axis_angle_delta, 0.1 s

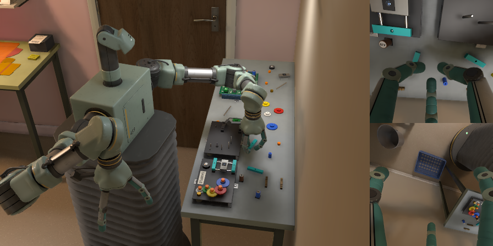R 285 -444 321, 0 0 -100, 0 100 0, 142, tips 0 -82 147, 71 41 147, -71 41 147. L 486 185 85, 0 1 -100, -73 68 1, 24, tips 0 20 147, 18 -10 147, -17 -10 146. Base. Camera 788 -1107 1164, -33 74 -59, 92 38 -4

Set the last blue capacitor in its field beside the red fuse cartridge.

right position: 0.0 0.0 0.0; thumb: 0.0 0.0 0.0
left position: 2.9 -6.7 -0.1; rotation: -0.05 -0.02 -1.00 7.8; thumb: 0.0 0.0 0.0; index: 0.0 0.0 0.0; middle: 0.0 0.0 0.0
base: 0.0 0.0 0.0
